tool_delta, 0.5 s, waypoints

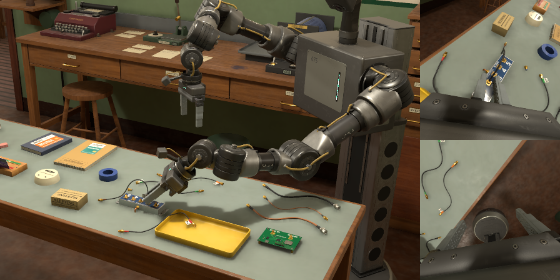R -50 697 1794, 0 100 0, -45 0 90, 110. L -160 808 1443, -73 68 2, 4 0 100, 16. Camera 849, 1 40 92, 100 -2 0

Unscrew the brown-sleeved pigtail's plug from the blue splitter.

L500499502500501499484
